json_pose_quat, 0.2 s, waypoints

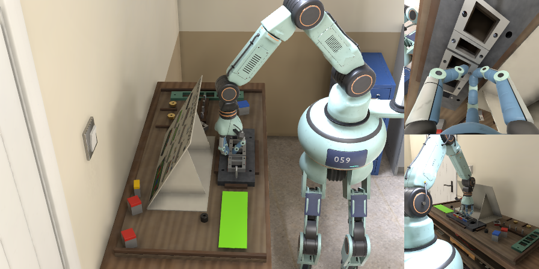R 161 -431 51, 1 3 -100, 0 -100 -3, 5, tips 0 -14 145, 5 7 142, -5 7 142. Base. Camera 1689 -372 1165, -82 -8 -56, -8 100 -3
{"arm": {"position": [0.161, -0.431, 0.051], "rotation": [0.014, -1.000, 0.002, -0.006], "gripper": 0.005, "thumb": [0.000, -0.014, 0.145], "index": [0.005, 0.007, 0.142], "middle": [-0.005, 0.007, 0.142]}, "base": [0.000, 0.000, 0.000]}

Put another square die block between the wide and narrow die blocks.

{"arm": {"position": [0.161, -0.431, 0.050], "rotation": [0.015, -1.000, 0.002, -0.006], "gripper": 0.003, "thumb": [0.000, -0.016, 0.145], "index": [0.006, 0.008, 0.142], "middle": [-0.006, 0.008, 0.142]}}
